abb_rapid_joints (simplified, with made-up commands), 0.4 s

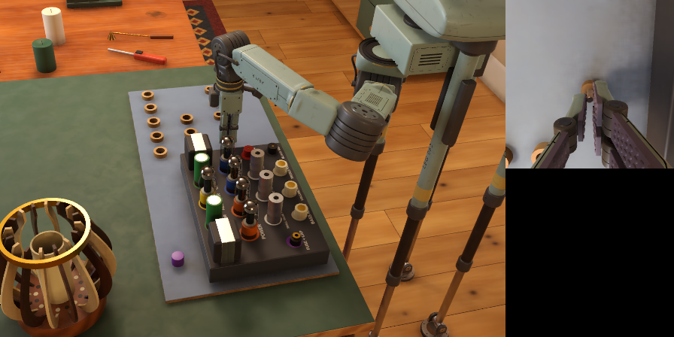R joints -62 105 77 125 70 92 118, 600 -27 48, 0 0 -100, 6 100 0, 6. Torso joints 550. Base. Camera 881 1125 952, -22 -73 -65, -97 24 6
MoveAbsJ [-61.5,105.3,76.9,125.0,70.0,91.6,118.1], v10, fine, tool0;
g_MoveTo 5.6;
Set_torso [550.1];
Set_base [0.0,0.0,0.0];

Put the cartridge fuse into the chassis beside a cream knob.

MoveAbsJ [-61.6,105.7,76.0,124.6,69.2,92.1,118.3], v20, fine, tool0;
g_MoveTo 0.2;
Set_base [-0.2,-0.1,0.0];
